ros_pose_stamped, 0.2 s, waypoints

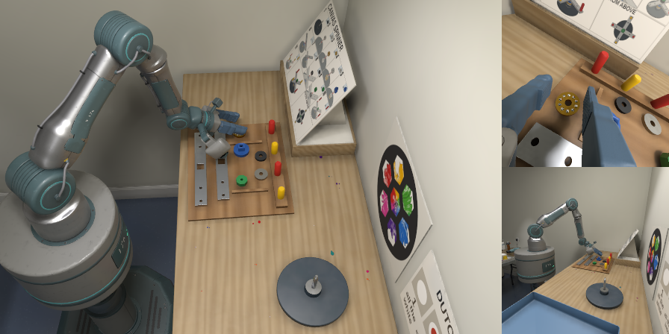R 521 402 51, 80 23 -55, 33 -94 8, 54. Base. Camera 547 -657 1260, 0 60 -80, 100 0 0
pose: {position: {x: 0.5215, y: 0.4018, z: 0.0506}, orientation: {x: -0.865, y: -0.166, z: -0.471, w: 0.044}}
gripper: {position: 0.0543}
base: {forward: 0.0000, left: 0.0000, turn_left: 0.000}

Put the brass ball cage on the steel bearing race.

pose: {position: {x: 0.5215, y: 0.4003, z: 0.0508}, orientation: {x: -0.865, y: -0.166, z: -0.471, w: 0.044}}
